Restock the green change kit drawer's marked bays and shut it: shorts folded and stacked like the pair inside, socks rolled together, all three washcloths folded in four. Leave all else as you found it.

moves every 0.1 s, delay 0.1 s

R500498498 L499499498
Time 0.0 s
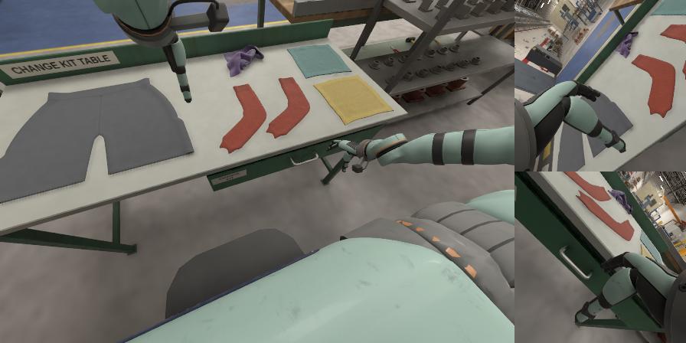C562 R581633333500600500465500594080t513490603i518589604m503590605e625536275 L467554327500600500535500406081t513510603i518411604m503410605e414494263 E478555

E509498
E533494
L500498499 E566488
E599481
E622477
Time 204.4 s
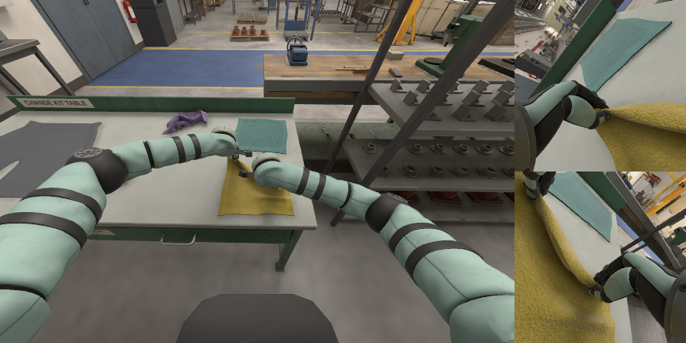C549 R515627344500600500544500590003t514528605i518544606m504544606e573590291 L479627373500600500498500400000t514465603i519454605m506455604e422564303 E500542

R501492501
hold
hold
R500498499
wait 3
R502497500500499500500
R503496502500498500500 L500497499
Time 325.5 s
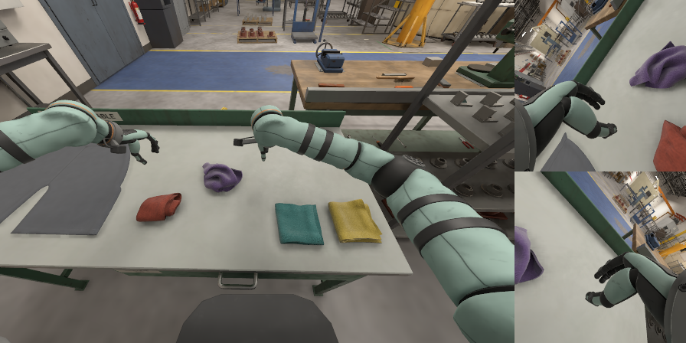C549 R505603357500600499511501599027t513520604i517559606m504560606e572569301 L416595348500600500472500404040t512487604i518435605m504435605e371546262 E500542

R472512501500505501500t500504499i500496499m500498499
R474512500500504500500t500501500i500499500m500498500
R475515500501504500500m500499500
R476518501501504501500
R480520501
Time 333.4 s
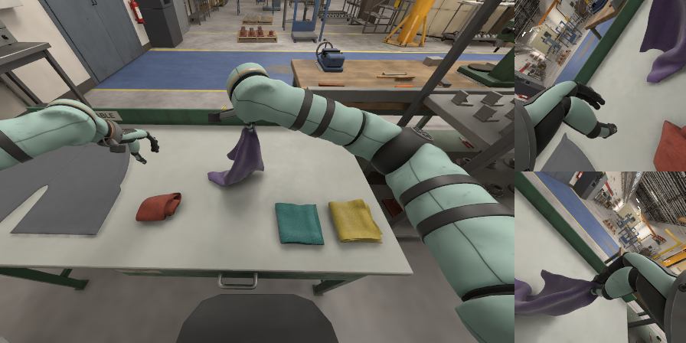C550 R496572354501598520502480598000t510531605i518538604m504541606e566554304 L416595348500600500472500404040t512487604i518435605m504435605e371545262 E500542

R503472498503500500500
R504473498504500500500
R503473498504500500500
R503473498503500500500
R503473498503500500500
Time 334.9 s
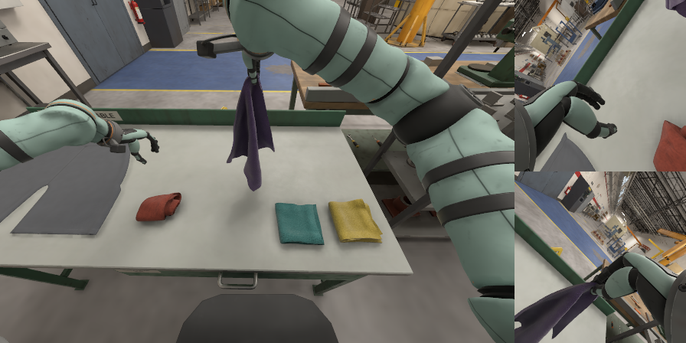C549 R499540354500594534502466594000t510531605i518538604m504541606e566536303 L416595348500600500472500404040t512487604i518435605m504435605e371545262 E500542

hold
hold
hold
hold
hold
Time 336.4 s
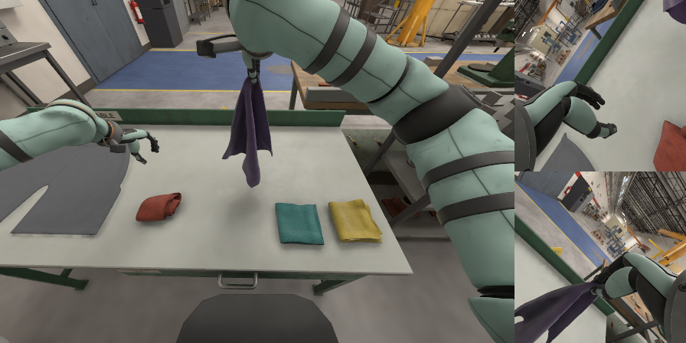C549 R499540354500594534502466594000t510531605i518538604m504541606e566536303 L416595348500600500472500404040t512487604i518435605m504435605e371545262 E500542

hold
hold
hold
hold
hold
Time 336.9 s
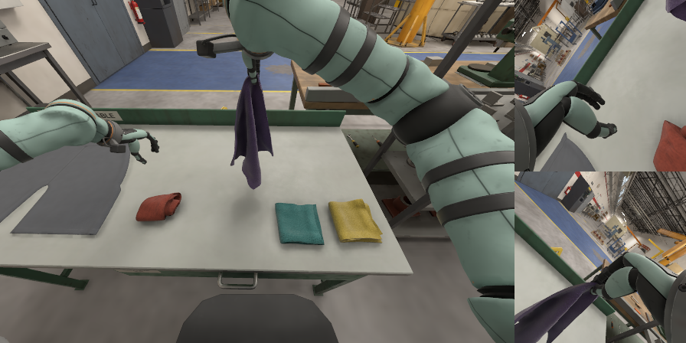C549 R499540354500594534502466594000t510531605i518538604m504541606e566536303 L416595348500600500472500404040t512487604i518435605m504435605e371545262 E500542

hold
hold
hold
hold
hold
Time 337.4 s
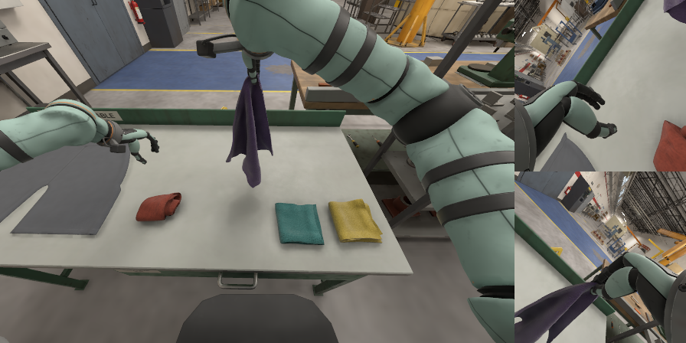C549 R499540354500594534502466594000t510531605i518538604m504541606e566536303 L416595348500600500472500404040t512487604i518435605m504435605e371545262 E500542

hold
hold
hold
hold
hold
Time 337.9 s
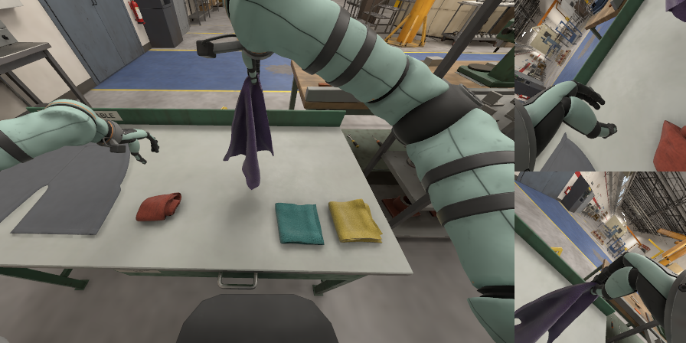C549 R499540354500594534502466594000t510531605i518538604m504541606e566536303 L416595348500600500472500404040t512487604i518435605m504435605e371545262 E500542

Ri495477484
hold
hold
hold
hold
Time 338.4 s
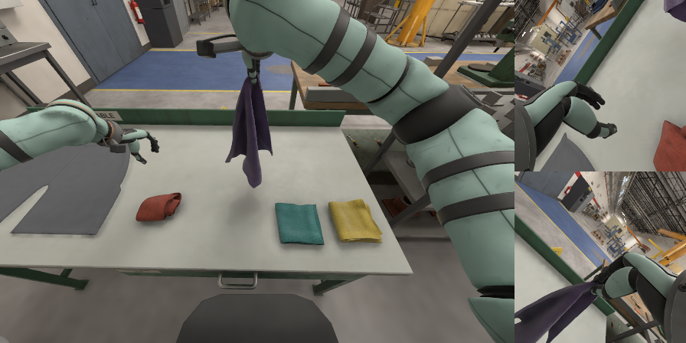C549 R499540354500594534502466594000t510531605i518538604m504541606e566536303 L416595348500600500472500404040t512487604i518435605m504435605e371545262 E500542

hold
hold
hold
hold
hold
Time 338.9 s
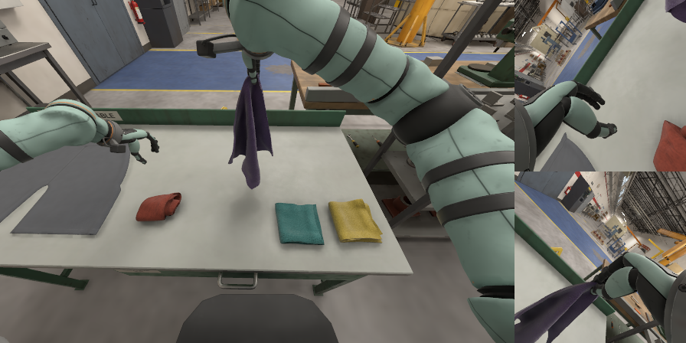C549 R499540354500594534502466594000t510531605i518538604m504541606e566536303 L416595348500600500472500404040t512487604i518435605m504435605e371545262 E500542

hold
hold
hold
hold
hold
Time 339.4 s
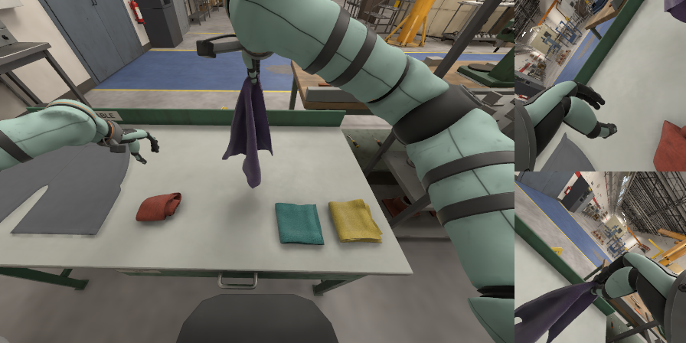C549 R499540354500594534502466594000t510531605i518538604m504541606e566536303 L416595348500600500472500404040t512487604i518435605m504435605e371545262 E500542

hold
hold
hold
hold
hold
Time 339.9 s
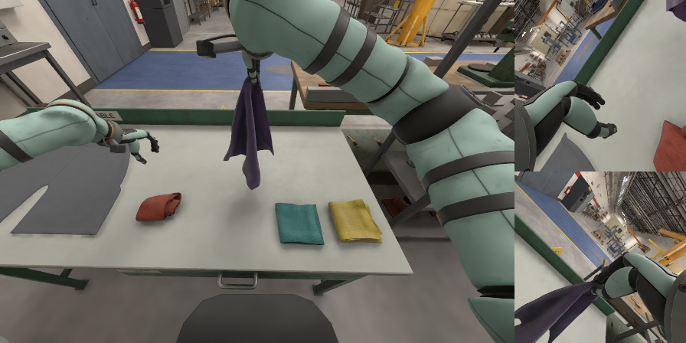C549 R499540354500594534502466594000t510531605i518538604m504541606e566536303 L416595348500600500472500404040t512487604i518435605m504435605e371545262 E500542

hold
hold
hold
hold
hold
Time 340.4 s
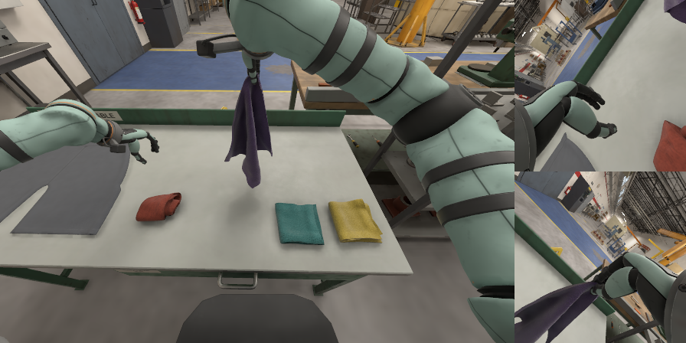C549 R499540354500594534502466594000t510531605i518538604m504541606e566536303 L416595348500600500472500404040t512487604i518435605m504435605e371545262 E500542

hold
hold
hold
hold
hold
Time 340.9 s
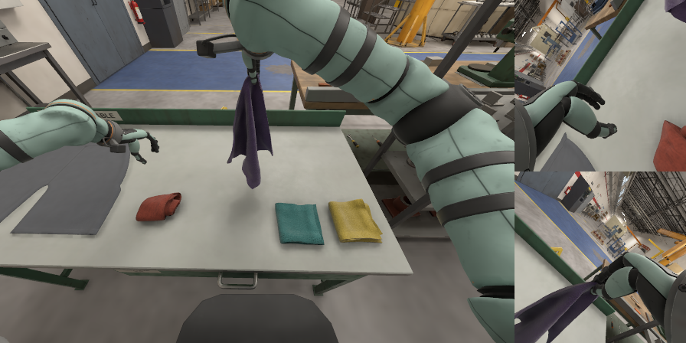C549 R499540354500594534502466594000t510531605i518538604m504541606e566536303 L416595348500600500472500404040t512487604i518435605m504435605e371545262 E500542

hold
hold
hold
hold
hold
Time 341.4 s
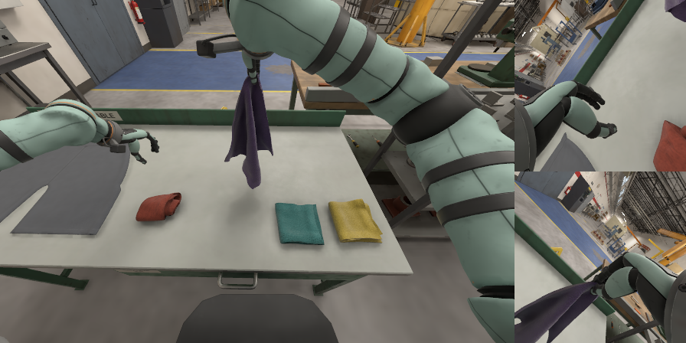C549 R499540354500594534502466594000t510531605i518538604m504541606e566536303 L416595348500600500472500404040t512487604i518435605m504435605e371545262 E500542

hold
hold
hold
hold
hold
hold
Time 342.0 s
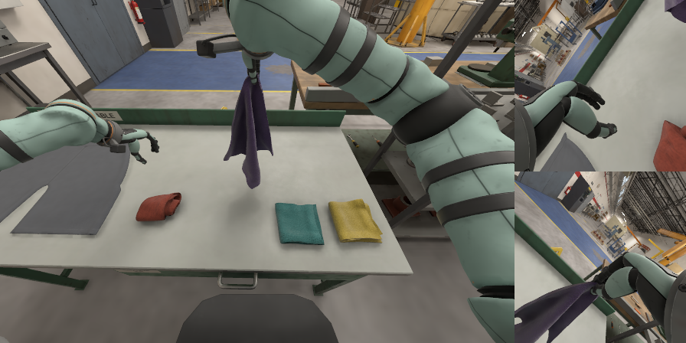C549 R499540354500594534502466594000t510531605i518538604m504541606e566536303 L416595348500600500472500404040t512487604i518435605m504435605e371545262 E500542

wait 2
L503498499500499499500
L507498499499499496500i500499500
L512497499499498492500
L517497499499497488500t500501500m500499500
L521497499498496485500
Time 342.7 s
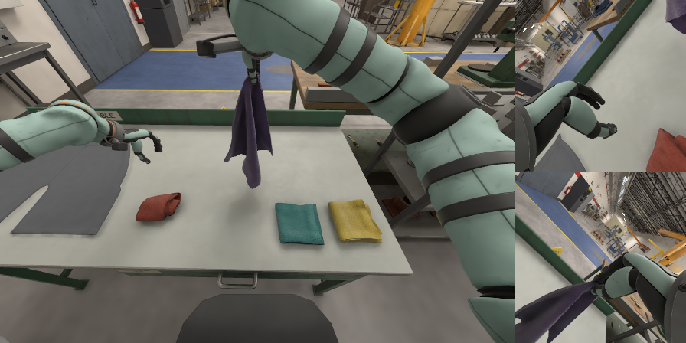C549 R499540354500594534502466594000t510531605i518538604m504541606e566536303 L420594348509600499475501403040t512487604i518434605m504434605e371545263 E500542

L523497499497496483500
L524497499498496482500
L524498499498495482500t500501500i500499500m500499500
L524498498498495483500
L525498498498496483500i500499500
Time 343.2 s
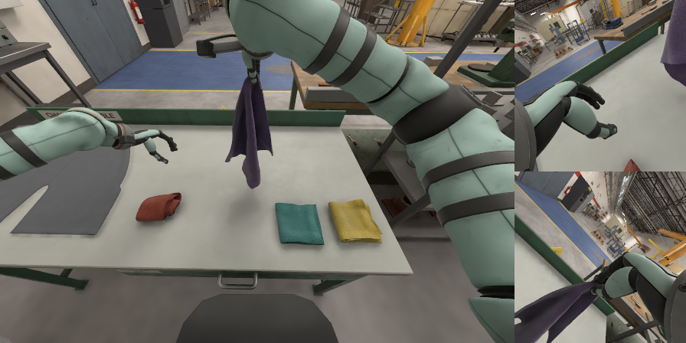C549 R499540354500594534502466594000t510532605i518538604m504541606e566536303 L433594348541591496484503401042t512488604i518434605m503433605e372549264 E500542

L525498499498496482500
L525498499498496482500t500501500i500499500m500499500
L524498499498496482500
L524498498498495483500
L522498498498496484500
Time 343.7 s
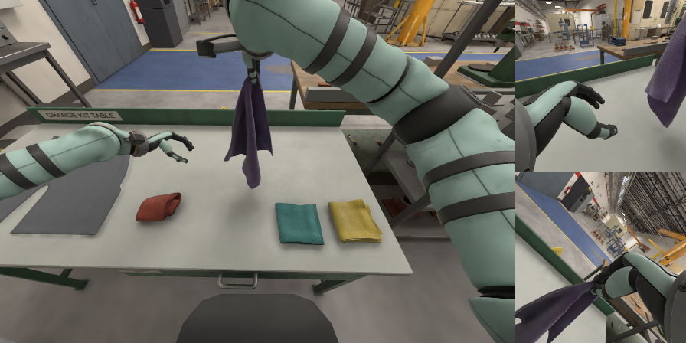C549 R499540354500594534502466594000t510532605i518538604m504541606e566536303 L448593347569572496493502400044t512489604i518433605m503432605e373555265 E500542

L519499498499497486500
L514499499499497491500
L509499499499498495500
L505498499
L502498498500500499500
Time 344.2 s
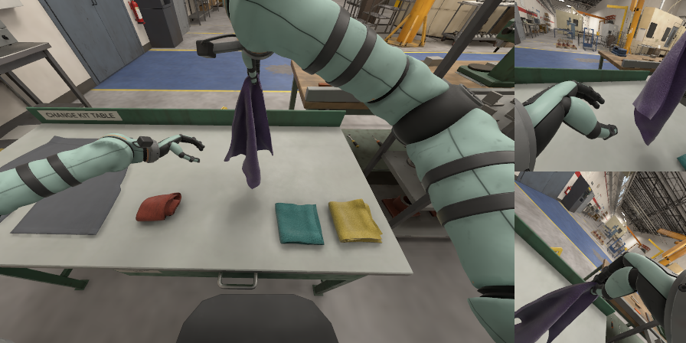C549 R499540354500594534502466594000t510532605i518538604m504541606e566536303 L455593347582558498498500400044t512489604i518432605m503432605e374560267 E500542

hold
L501498499
hold
hold
L502498499
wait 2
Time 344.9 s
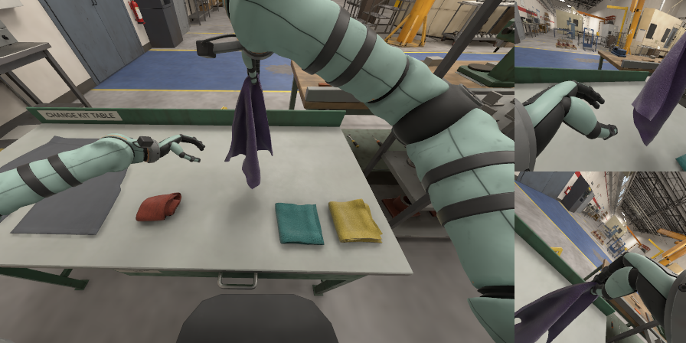C549 R499540354500594534502466594000t510532605i518538604m504541606e565536303 L456592347582557498498500400044t512489604i518432605m503432605e374561267 E500542

hold
L503497497501498500500
L505495493501496500500
L507491488501494501500
L510488485501491501500m500501500e497499494
L512487483501488501500e499509495
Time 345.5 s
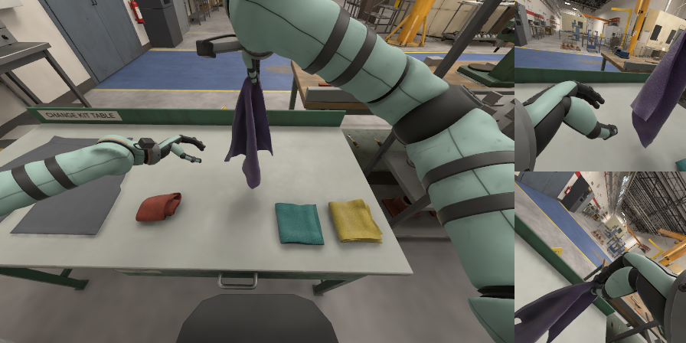C550 R499540354500594534502466594000t510532605i518538604m504541606e566536303 L457591345582558504504501400044t512489604i518432605m503432605e373558265 E500542

L513487483502485500500t500499500i500501500m500501500e501520496
L513487485503484500500
L513488488503485500500
L513491489502485500500
L513493490502485501500
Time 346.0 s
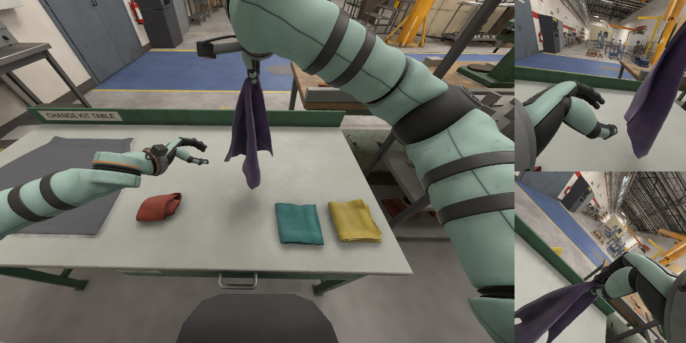C549 R499540354500594534502466594000t510532605i518538604m504541606e566536303 L463585338577558527530505405043t512488604i518433605m503433605e374568264 E500542

L513494492502485501500t501495500i500503500m500502500
L513496494502485501500t500499500i500501500m500501500e526530521
L513497496502487501500t500495500i500504500m500502500e531537518
L513498497502489501500t500501500i500499500m500501500e534537514
L512500499502493501500i500499500m500500501e528528509
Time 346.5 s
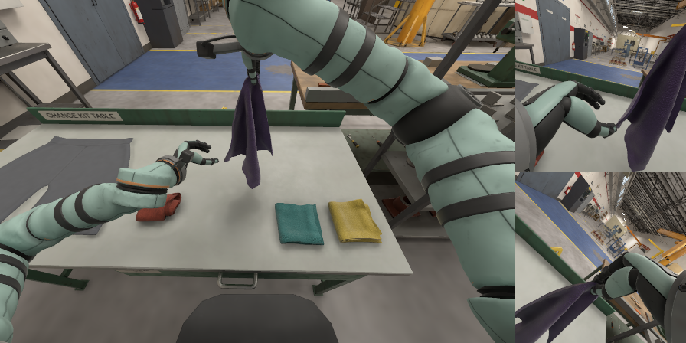C549 R498540354500594534502466594000t510532605i518538604m504541606e565536303 L469582335566557549555509417038t513486604i518435605m504434605e386583274 E500542

L512502502m500499500e520519506
L511505505e517517503
L511507507500500500500e518518500
L511509509e518517498
L511510510e513511500
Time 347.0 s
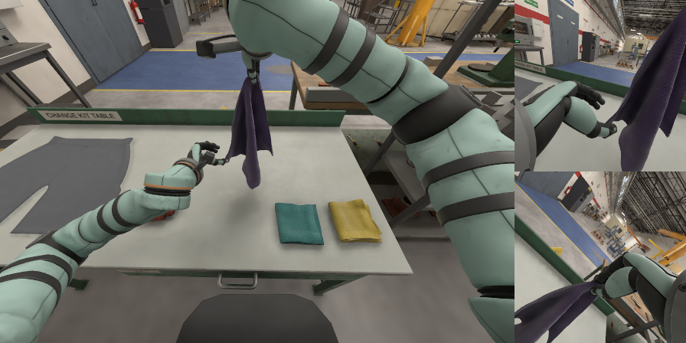C549 R498540354500594534502466594000t510532605i518538604m504541606e565536303 L475585337562557554560510421040t513487604i518434605m504434605e399596276 E500542

L509510510
L508509509
L506507507
L503504504
L502501501
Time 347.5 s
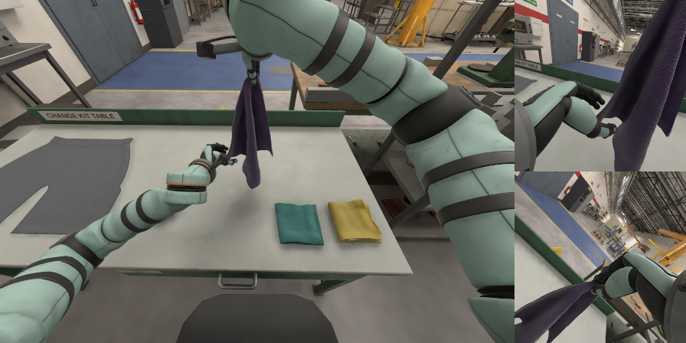C549 R498540354500594534502466594000t510532605i518538604m504541606e565536303 L480591343562557554560510421040t513487604i518434605m503434605e403600276 E500542

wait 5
L500498499
hold
hold
hold
hold
Lt500497500i500503500m500503500
Lt500495500i500505500m500505500
Lt500495500i500505500m500505500
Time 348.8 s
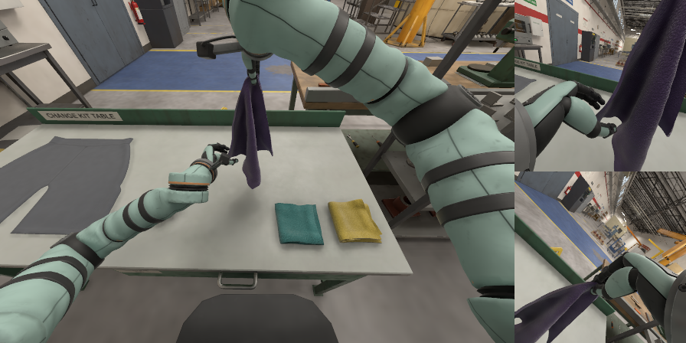C549 R498540354500594534502466594000t510532605i518538604m504541606e565536303 L480592343562556554560510421038t513486604i518436605m504435605e404600277 E500542

Lt500495500i500505500m500505500
Lt500496500i500505500m500505500
Lt500496500i500505500m500505500
Lt500496500i500506500m500505500
Lt500496500i500506500m500505500
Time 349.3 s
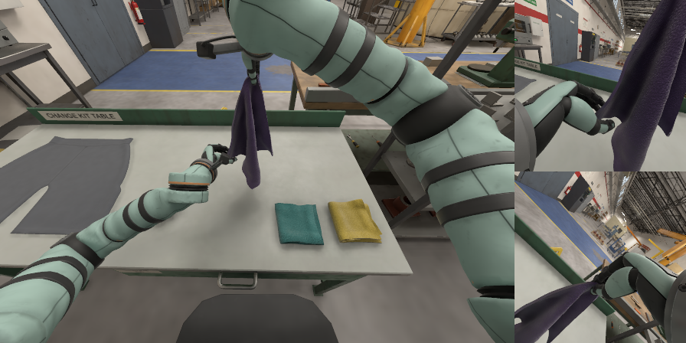C549 R498540354500594534502466594000t510532605i518538604m504541606e565536303 L480592343562556554560510421023t513479605i518443605m504443605e404600277 E500542

Lt500495500i500506500m500505500
Li500506500m500505500
Lt500495500i500506500m500505500
Lt500495500i500506500m500505500
Lt500495500i500506500m500505500
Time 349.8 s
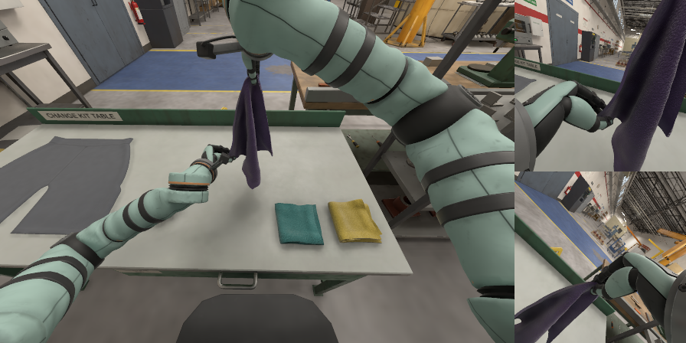C549 R498540354500594534502466594000t510532605i518538604m504541606e565536303 L480592343562556554560510421009t513473605i518452606m504451605e404600277 E500542

Lt500495500i500506499m500505500
Lt500495500i500507498m500505500
Lt500494500m500505500
Lt500493499m500506499
Lt500495498i499502499m500502499
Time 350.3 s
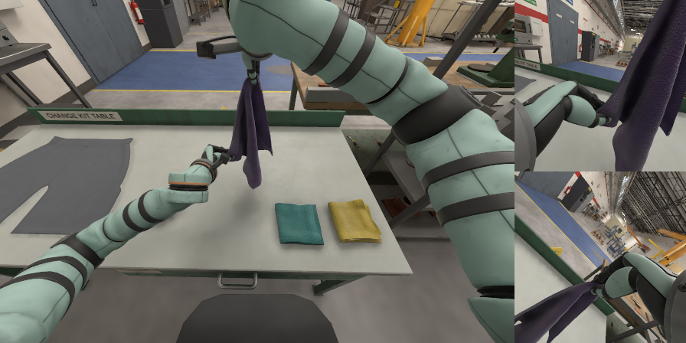C549 R498540354500594534502466594000t510532605i518538604m504541606e565536303 L480592343562556554560510421000t513470606i519457606m503457606e404600277 E500542

Lt501480492i498513495m500506496
Lt504467483i497522489m501511493
Lt506459475i495528484m501514492
Li494526485
Li496526484
Lm501513492
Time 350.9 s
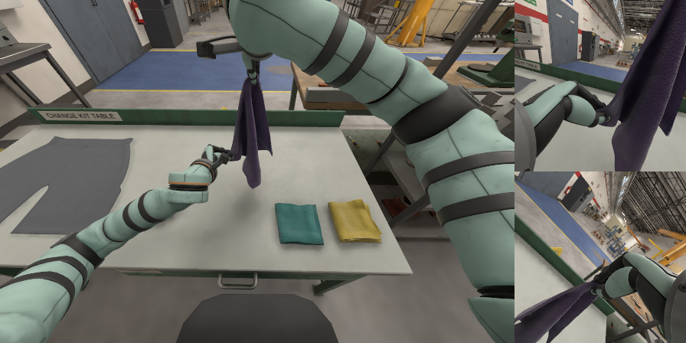C549 R498540354500594534502466594000t510532605i518538604m504541606e565536303 L480592343562556554560510421000t513467605i518458605m504459605e404600277 E500542

hold
Lt506461475
hold
hold
hold
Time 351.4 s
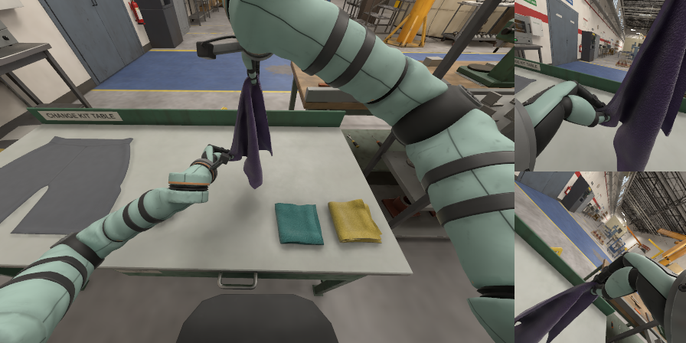C549 R498540354500594534502466594000t510532605i518538604m504541606e565536303 L480592343562556554560510421000t512467605i518458606m503459605e403600277 E500542

hold
hold
hold
hold
hold
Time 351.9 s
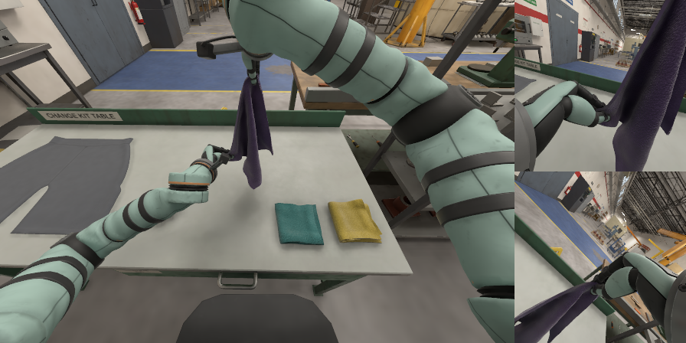C549 R498540354500594534502466594000t510532605i518538604m504541606e565536303 L480592343562556554560510421000t512466605i518458606m503459605e403600277 E500542

hold
hold
hold
hold
hold
hold
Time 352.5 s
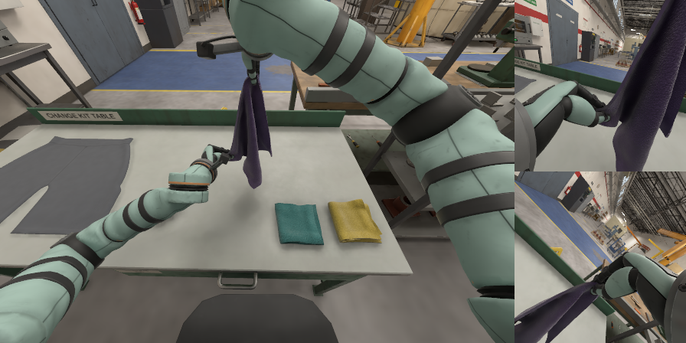C549 R498540354500594534502466594000t510532605i518538604m504541606e565536303 L480592343562556554560510421000t512466605i518458606m503459605e403600277 E500542

hold
hold
hold
hold
L499498499
R502499498500500501500 L498498499499501501500
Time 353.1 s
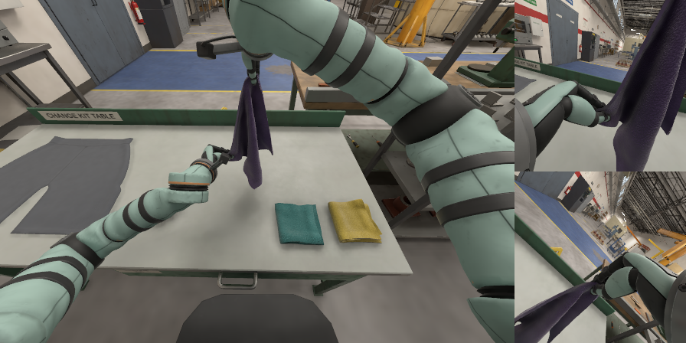C549 R498540354500594534502466594000t510532605i518538604m504541606e565536303 L480592343562556554560510421000t512466605i518458606m503459605e403600277 E500542

R503499499499500502500 L497497499499502502500
R504500499499500502500 L495496500499503502500
R505501499498500502500 L492495501498504503500
R506501499498500503500 L490494502497505504500
R507501500498500504500 L488493502497506505500e482480502
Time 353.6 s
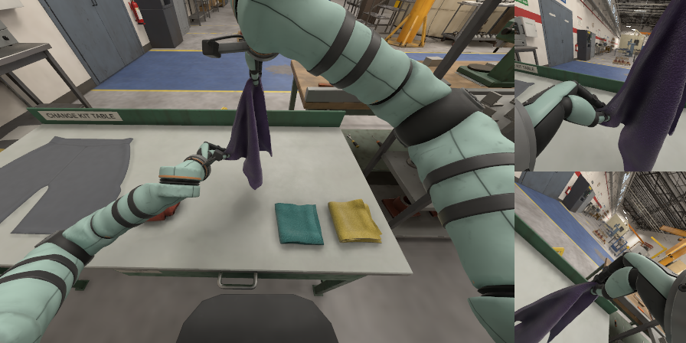C549 R500541354497595532503468595000t510532605i518538604m504541606e567537303 L477591344563561549555510417000t512466605i518458606m503459605e400596277 E500542

R508502500498499505500 L486492502498506506500e481478501
R509504499497499505500 L485491502497506506500e482477500
R510506498497499505500 L485489503496507506500
R510507498497499506500 L484487504496508507500
R510508499496500506500 L483485504496508507500
